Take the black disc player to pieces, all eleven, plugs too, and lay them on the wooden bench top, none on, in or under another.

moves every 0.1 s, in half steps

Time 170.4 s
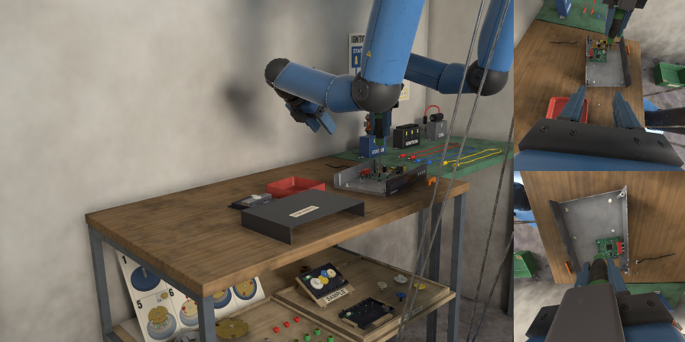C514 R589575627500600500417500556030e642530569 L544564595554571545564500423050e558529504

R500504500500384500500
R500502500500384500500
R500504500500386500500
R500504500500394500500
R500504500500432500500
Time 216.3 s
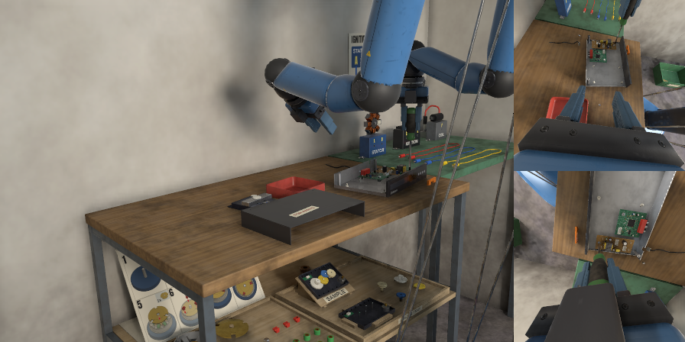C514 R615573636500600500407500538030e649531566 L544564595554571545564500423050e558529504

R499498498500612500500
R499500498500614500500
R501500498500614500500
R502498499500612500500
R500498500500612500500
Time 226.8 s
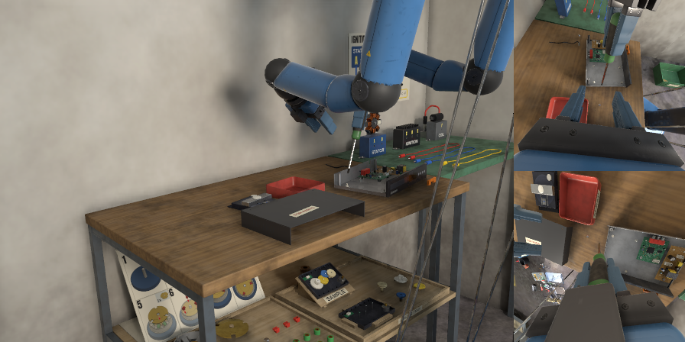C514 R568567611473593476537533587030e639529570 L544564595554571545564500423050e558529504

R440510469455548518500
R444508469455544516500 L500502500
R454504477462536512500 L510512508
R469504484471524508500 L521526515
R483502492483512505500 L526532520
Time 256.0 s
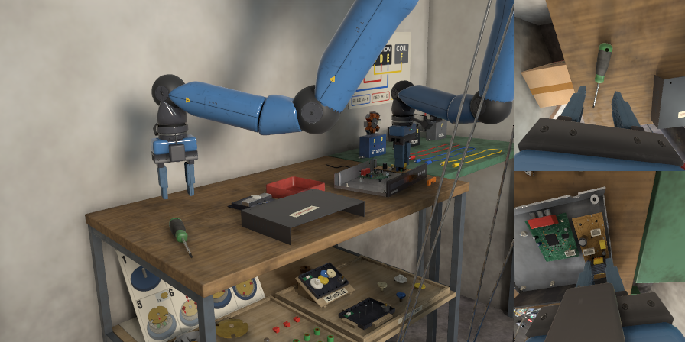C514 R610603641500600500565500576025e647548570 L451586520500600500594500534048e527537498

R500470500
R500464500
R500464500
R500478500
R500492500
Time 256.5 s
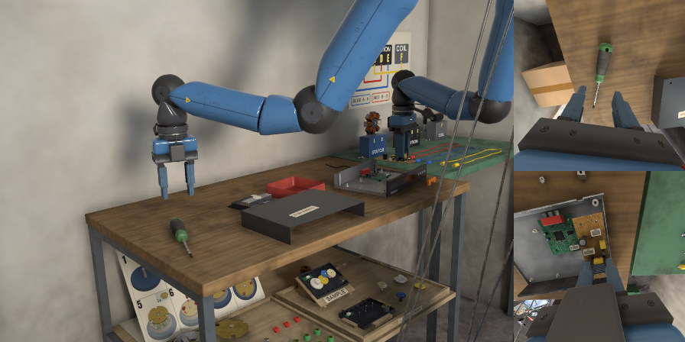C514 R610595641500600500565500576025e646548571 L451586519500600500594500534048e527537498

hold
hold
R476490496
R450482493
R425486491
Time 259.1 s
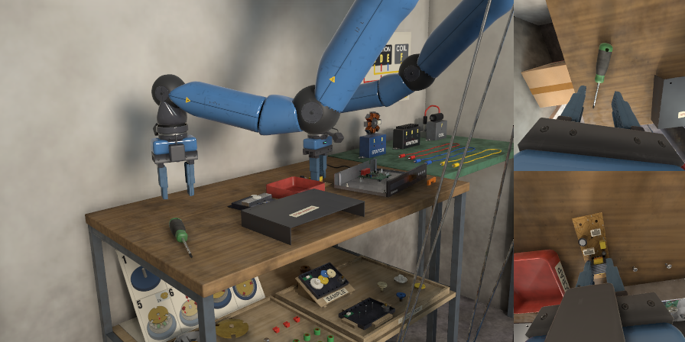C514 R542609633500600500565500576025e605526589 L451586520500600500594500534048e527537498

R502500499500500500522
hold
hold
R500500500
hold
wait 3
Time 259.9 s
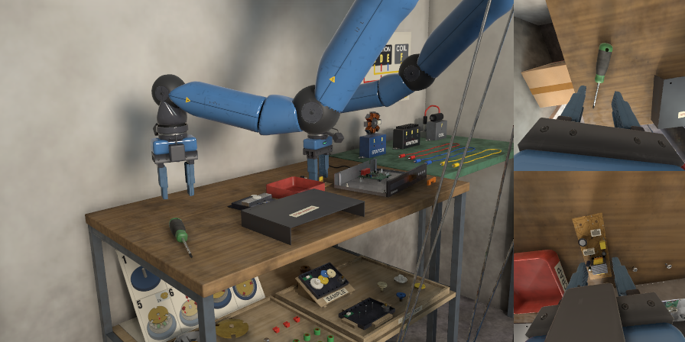C514 R542609633500600500565500576047e605526589 L451586520500600500594500534048e527537498

R500474500
R502448499
R506436500
R513438503
R531456506
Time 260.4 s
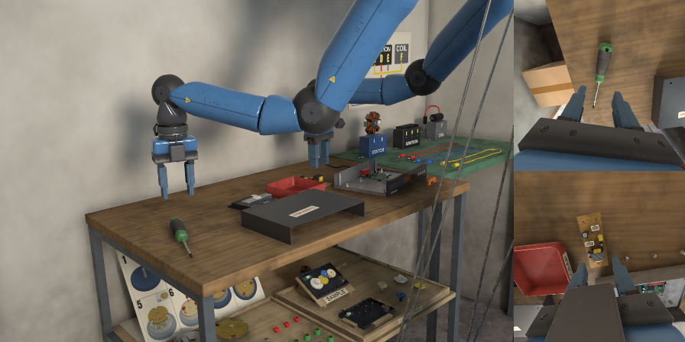C514 R543597633500600500565500576047e609530587 L451586519500600500594500534048e527537498

R553476513
R575492517
R591498521
R597500522
R595500522
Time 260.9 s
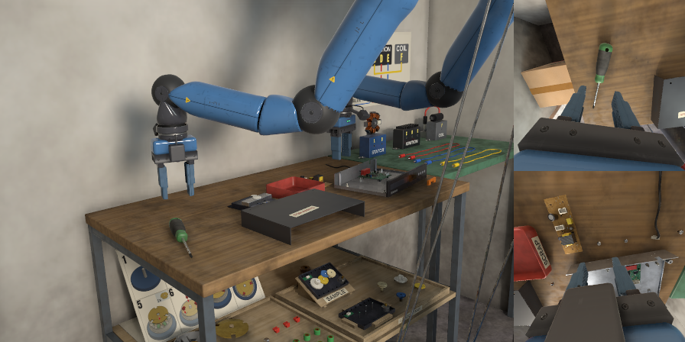C514 R564594638499600500565500576047e623539584 L451586520500600500594500534048e527537498

R584500519
R571502516
R551508511
R531514508
R516522504
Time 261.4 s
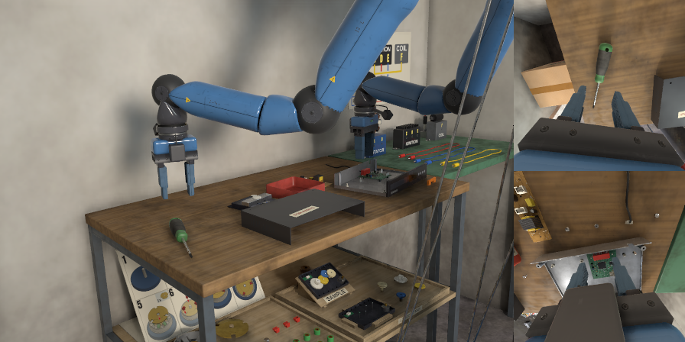C514 R581595642500600500565500576047e632543581 L451586519500600500594500534048e527537498

R506526500
R502518499
R500508500
hold
hold
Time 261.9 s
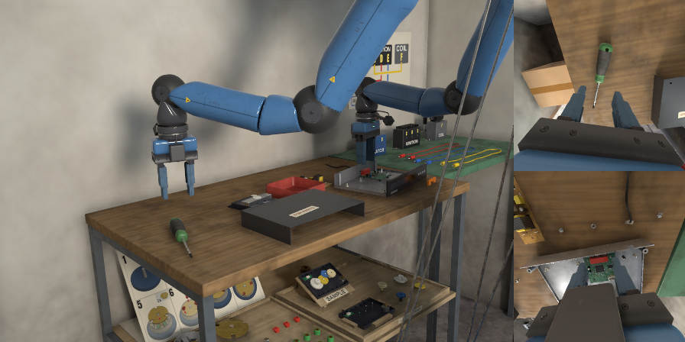C514 R581599642500600500565500576047e633543581 L451586520500600500594500534048e527537498

hold
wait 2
R498514501
R498526501
R500526500
R500520500
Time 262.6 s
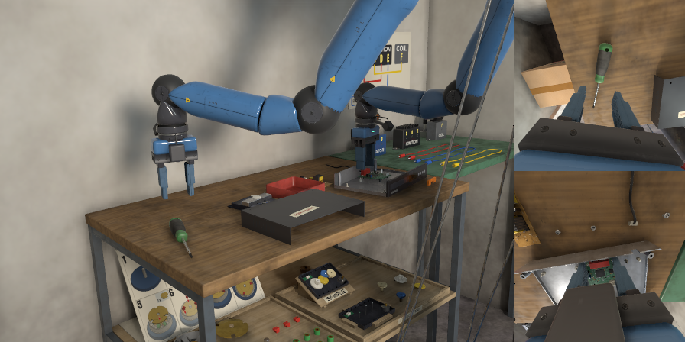C514 R581604642500600500565500576047e633543581 L451586520500600500594500534048e527537498

R500518500
R500516500
hold
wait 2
R500500500500500500460
R500500500500500500460
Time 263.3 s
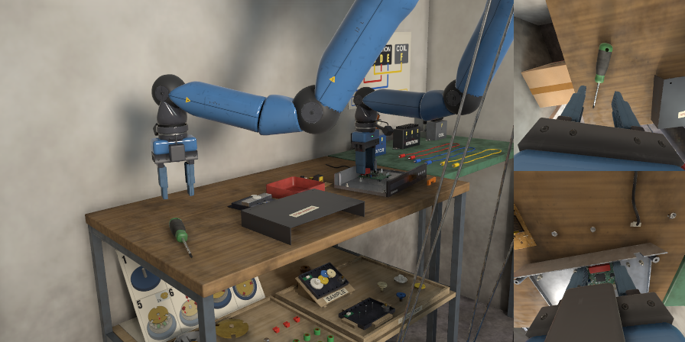C514 R581607642500600500565500576047e633543581 L451586520500600500594500534048e527537498

R500500500500500500460
hold
R500498500500500500460
R500498500500500500490
R500496500500500500490
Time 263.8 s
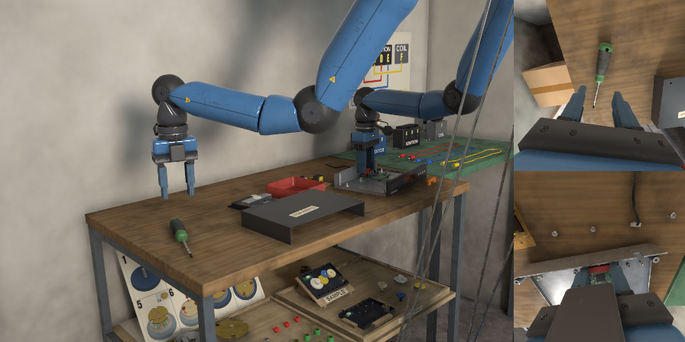C514 R581607642500600500565500576037e632543581 L451586520500600500594500534048e527537498

R502492499500500500490
R502488499
R500486500
R500482500
R500474500
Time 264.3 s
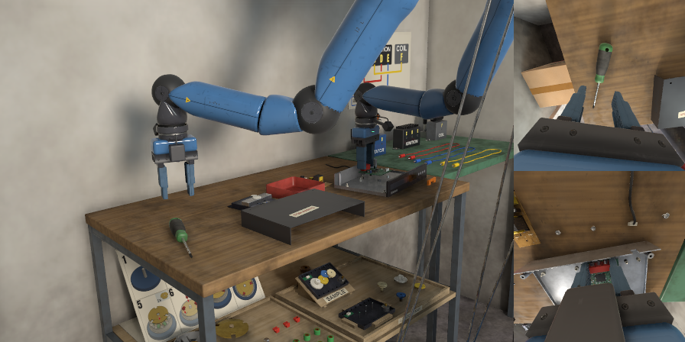C514 R581603642500600500565500576037e633543581 L451586520500600500594500534048e527537498

R500468500
R500462500
R500468500
hold
hold
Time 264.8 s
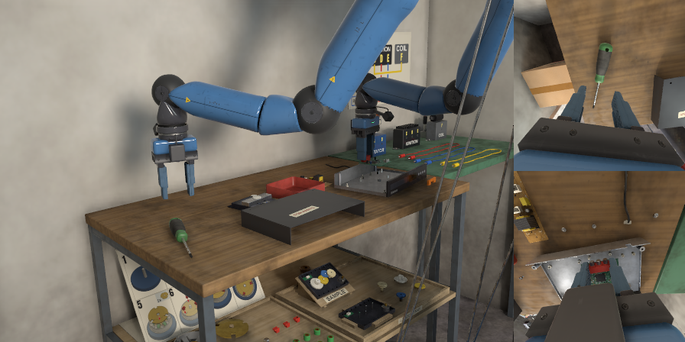C514 R581596642500600500565500576037e632543581 L451586519500600500594500534048e527537498

hold
R491490475
R484480448
R475486424
R469494407
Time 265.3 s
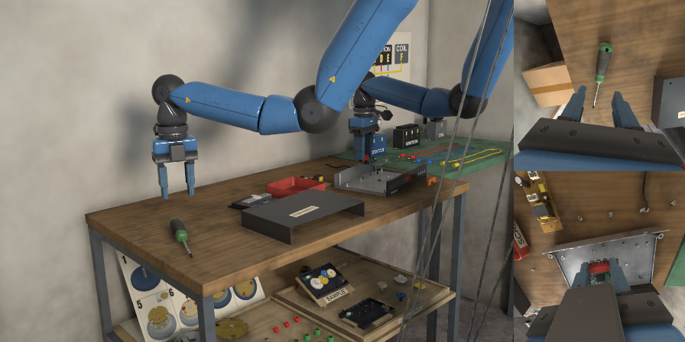C514 R577594630500600500565500576037e634545576 L451586520500600500594500534048e527537498

R466500397
R464500396
R464500396
R464500396
R466500397
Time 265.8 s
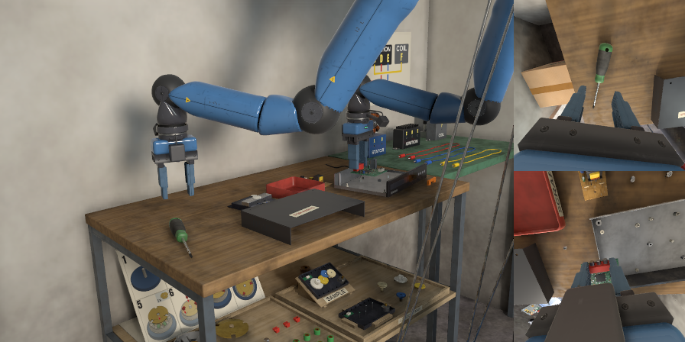C514 R567594601500600501565499576037e637547565 L451586520500600500594500534048e527537498

R467502401
R472512418
R478526440
R489550466
R497566488
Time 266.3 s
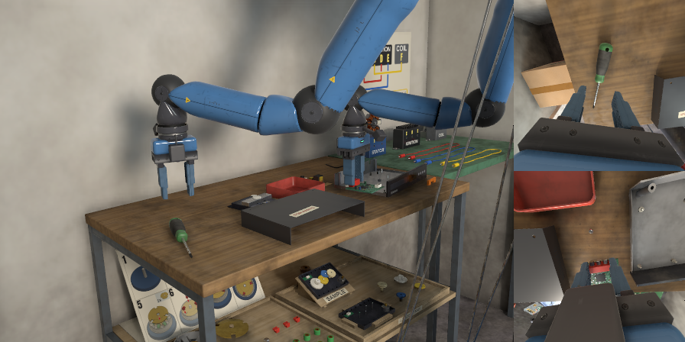C514 R562602584500600500565500576037e637548560 L451586519500600500594500534048e527537498

R499558498
R500540500
R500524500
R500512500
R500504500
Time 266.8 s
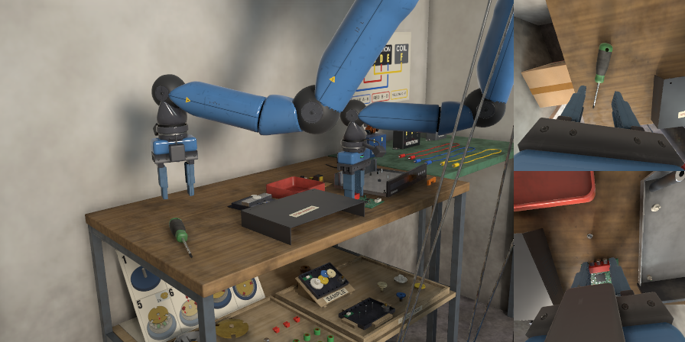C514 R561611584500600500565500576037e638548560 L451586519500600500594500534048e527537498

hold
hold
R500500500500500500514
R500500500500500500510
hold
hold
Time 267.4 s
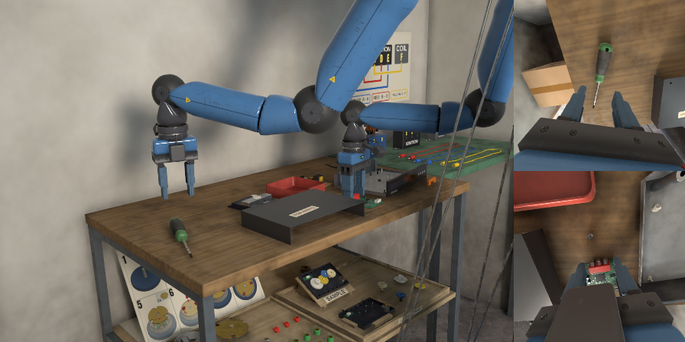C514 R561611584500600500565500576048e638548560 L451586519500600500594500534048e527537498

hold
hold
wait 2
R502470499
R500440500
R500416500
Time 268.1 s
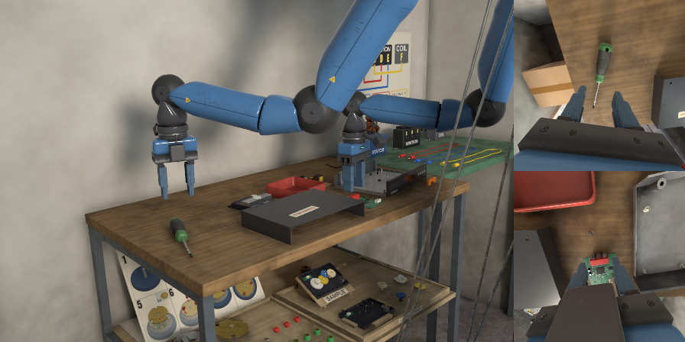C514 R561604584500600500565500576047e638548560 L451586520500600500594500534048e527537498

R500406500
R502418499
R500440500
R500466500
hold
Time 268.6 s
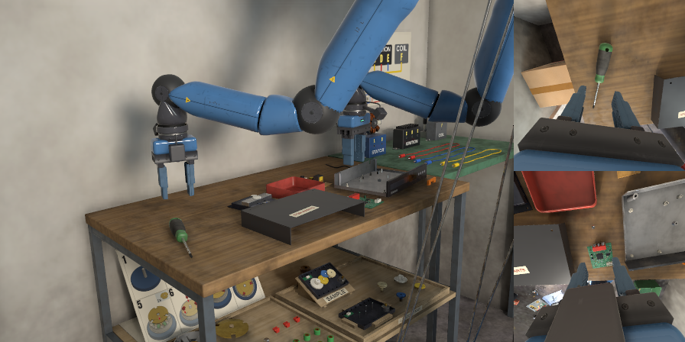C514 R562586584500600500565500576047e635547561 L451586519500600500594500534048e527537498

hold
hold
hold
hold
hold
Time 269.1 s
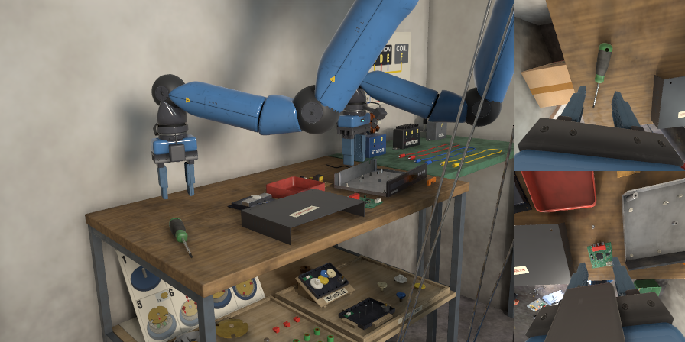C514 R562586584500600500565500576047e635547561 L451586519500600500594500534048e527537498

hold
hold
hold
hold
hold
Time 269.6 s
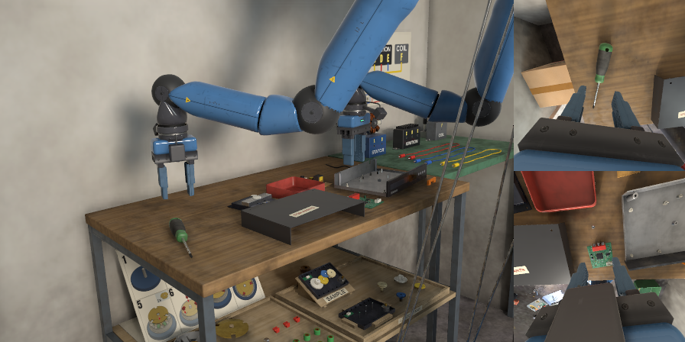C514 R562586584500600500565500576047e635547561 L451586519500600500594500534048e527537498

done
